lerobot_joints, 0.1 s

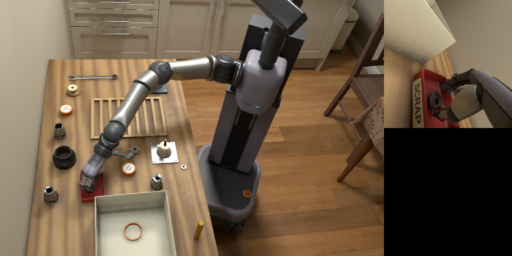R joints 108 53 48 55 97 24 -162, 674 -450 32, 25 -11 -96, 95 -18 27, 34, tips 12 12 104, 20 59 106, 5 59 106, -8 35 50. Torso joints 677. Base. Camera 1262 -54 1164, -65 -10 -75, -30 94 13
{"j1.pos": 108.3, "j2.pos": 52.9, "j3.pos": 48.4, "j4.pos": 54.6, "j5.pos": 97.1, "j6.pos": 24.2, "j7.pos": -162.5, "grip.pos": 42, "thumb_x.pos": 12.4, "thumb_y.pos": 12.2, "thumb_z.pos": 104.5, "index_x.pos": 20.4, "index_y.pos": 58.7, "index_z.pos": 105.8, "middle_x.pos": 5.1, "middle_y.pos": 59.4, "middle_z.pos": 106.0, "ring_x.pos": -8.2, "ring_y.pos": 34.8, "ring_z.pos": 50.1, "t1.pos": 676.8, "forward.pos": 0.0, "left.pos": 0.0, "turn_left.pos": 0.0}

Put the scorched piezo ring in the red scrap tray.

{"j1.pos": 112.7, "j2.pos": 54.1, "j3.pos": 48.6, "j4.pos": 56.0, "j5.pos": 96.6, "j6.pos": 28.2, "j7.pos": -163.1, "grip.pos": 54, "thumb_x.pos": 12.4, "thumb_y.pos": 9.2, "thumb_z.pos": 104.5, "index_x.pos": 20.4, "index_y.pos": 65.9, "index_z.pos": 105.8, "middle_x.pos": 5.1, "middle_y.pos": 65.5, "middle_z.pos": 106.0, "ring_x.pos": -8.2, "ring_y.pos": 34.3, "ring_z.pos": 51.6, "t1.pos": 676.9, "forward.pos": 0.1, "left.pos": 0.0, "turn_left.pos": 0.0}
